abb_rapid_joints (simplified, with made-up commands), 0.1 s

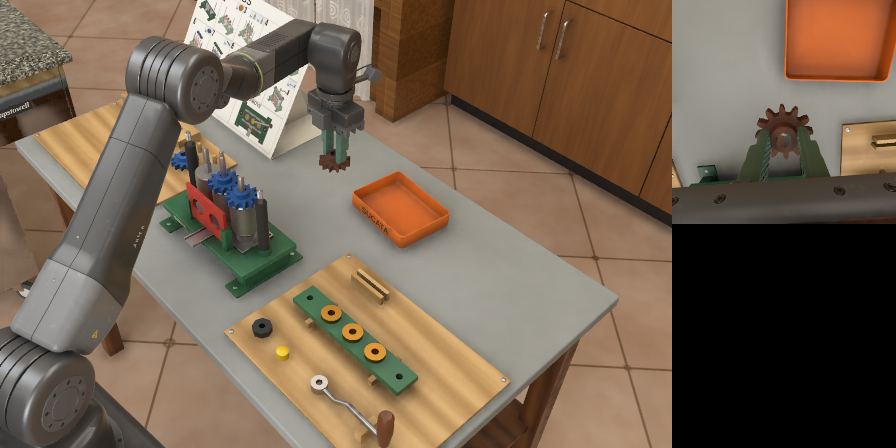R joints -14 62 37 0 81 21, 761 109 150, 0 0 -100, -12 -99 0, 27. Torso joints 443. Base. Camera -76 -620 994, 55 48 -68, 66 -75 1
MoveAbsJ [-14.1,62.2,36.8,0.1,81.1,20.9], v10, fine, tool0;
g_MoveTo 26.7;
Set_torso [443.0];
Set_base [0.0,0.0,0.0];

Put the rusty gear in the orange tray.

MoveAbsJ [-10.3,68.0,29.3,0.0,82.6,17.1], v400, fine, tool0;
g_MoveTo 0.4;
Set_base [-0.1,-0.1,0.0];
